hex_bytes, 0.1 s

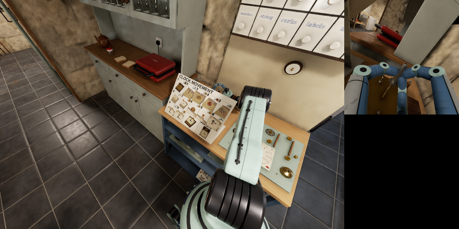R 295 583 773, -71 -4 70, 70 -2 71, 7, tips 0 -16 132, 7 6 131, -7 6 130. Base. Camera 1529, 0 75 66, 100 0 0

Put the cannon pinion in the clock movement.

7E37FF800800800800FFF800800800800800800800800800800800800
